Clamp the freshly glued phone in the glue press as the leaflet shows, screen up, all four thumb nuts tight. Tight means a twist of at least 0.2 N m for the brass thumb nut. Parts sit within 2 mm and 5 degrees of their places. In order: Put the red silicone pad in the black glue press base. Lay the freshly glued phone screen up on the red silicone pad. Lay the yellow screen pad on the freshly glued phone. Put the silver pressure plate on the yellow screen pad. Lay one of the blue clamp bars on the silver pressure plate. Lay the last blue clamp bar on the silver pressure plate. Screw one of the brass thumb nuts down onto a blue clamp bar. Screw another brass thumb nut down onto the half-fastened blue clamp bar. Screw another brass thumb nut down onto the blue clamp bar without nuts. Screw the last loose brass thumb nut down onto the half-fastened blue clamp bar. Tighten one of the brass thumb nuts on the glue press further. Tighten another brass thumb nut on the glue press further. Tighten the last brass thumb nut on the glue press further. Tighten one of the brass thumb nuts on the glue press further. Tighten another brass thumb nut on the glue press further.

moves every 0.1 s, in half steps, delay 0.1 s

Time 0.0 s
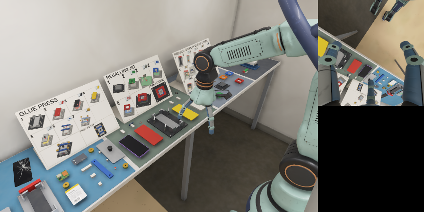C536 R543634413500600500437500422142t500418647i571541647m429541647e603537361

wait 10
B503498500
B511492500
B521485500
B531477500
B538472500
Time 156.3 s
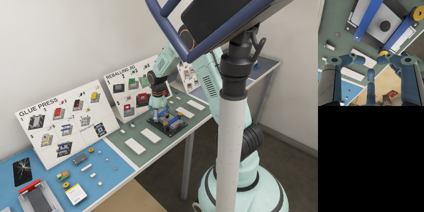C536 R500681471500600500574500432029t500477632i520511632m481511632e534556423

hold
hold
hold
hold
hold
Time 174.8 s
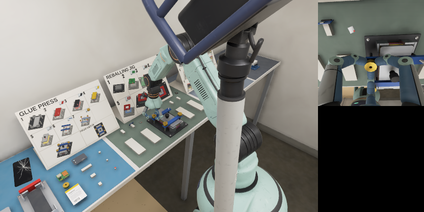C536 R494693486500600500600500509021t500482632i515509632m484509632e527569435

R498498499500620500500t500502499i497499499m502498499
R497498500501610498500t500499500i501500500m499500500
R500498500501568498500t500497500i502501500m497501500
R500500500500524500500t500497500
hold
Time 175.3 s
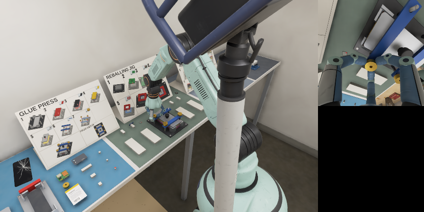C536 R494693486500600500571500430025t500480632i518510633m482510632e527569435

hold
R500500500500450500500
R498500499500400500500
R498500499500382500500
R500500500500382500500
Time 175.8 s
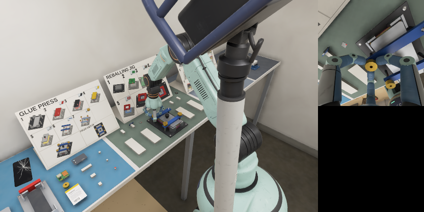C536 R494693486500600500595500470027t500478632i518511633m481510632e527569435

R500500500500380500500
R500500500500382500500
R500500500500380500500i501500499
R500500500498380499500
R500500500498380499500i501501500
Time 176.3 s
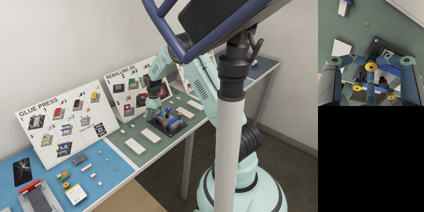C536 R494693486500600501568500573027t500478632i518511632m481510632e527569435

R500500500499380502500m500501500
R500500500499382502500
R500500500500382500500
R500500500500382500500
R500500500500380500500
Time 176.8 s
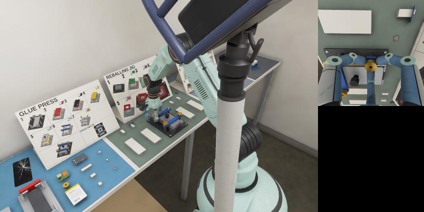C536 R494693486500600500464500593028t500478632i519512632m481511632e527569435

R500500500500382500500i501500500
R500500500500380500500
R500500500500382500500
R500500500498380499500
R500500500498382499500
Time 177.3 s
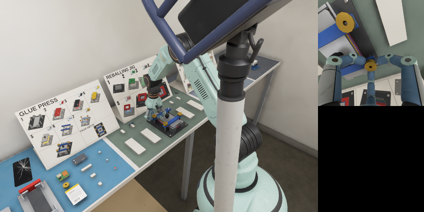C536 R494693486500600500400500508029t500478632i520512632m481511632e527569435

R500500500500382500500t500499500
R500500500500380500500
R500500500500382500500
R500500500500382500500
R500500500500380500500
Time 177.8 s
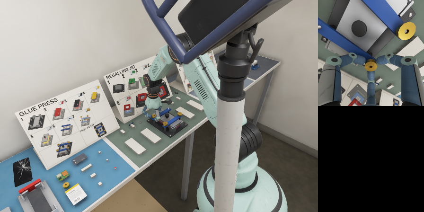C536 R494693486500600500450500413029t500477632i520512632m481511632e527569435

R500500500500382500500
R500500500500400500500t500505500i496497500m504497500
R500500500500482500500
R500500500500570500500i496498500
R500500500500610500500t500499500i499500500m501500500
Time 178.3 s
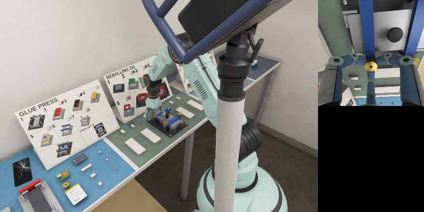C536 R494693486500600500508500400023t500481633i518510633m483510633e527569435

R500500500500618500500t500501498i496498497m503497497
R500502500500620500500t500505497i492496495m507495495
R500502500500620500500t500507496i490495493m509493493
R500500500500618500500i491495494
R500500500500620500500i492495495
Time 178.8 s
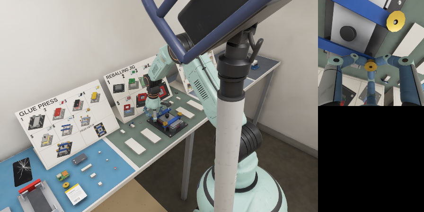C536 R494693486500600500415500448021t500481632i516509631m485509632e527569435

R500498500500620500500m508494495
R501498498500620500500
R501500498500620500500
R501500498500620500500
R501498498500618500500
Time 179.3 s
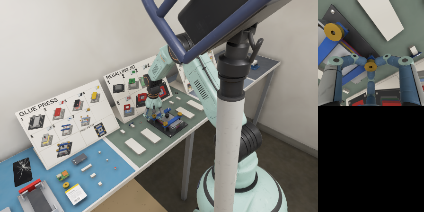C536 R494693486500600500416500555021t500481632i515509631m484509632e527569435

R501498498500620500500
R498500499501618498500
R498498499501618498500
R498498499500618500500
R498500499502620501500i493495496m508493494
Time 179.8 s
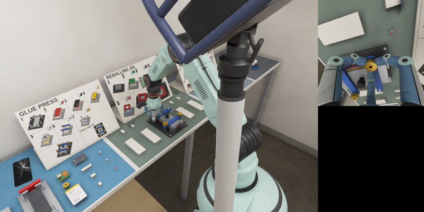C536 R494693486500600500513500599021t500481632i515509632m484509632e527569435

R498498499502620501500
R498498499500618500500
R498498499500620500500
R497498500501618498500
R497498500501618498500
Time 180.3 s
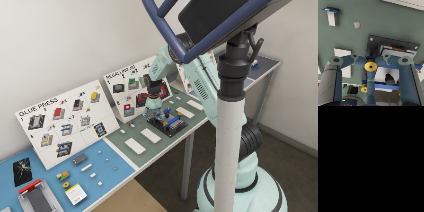C536 R494693486500600500595500531021t500481632i516509632m484509632e527569435

R497498500500618500500t500505498i495496497m506495496
R497498500502620501500t500502499i498499499m502498499
R497498500501612498500t500499500i501500500m499500500
R499500502500568500500t500497500i502501500m498501500
R499500502500524500500
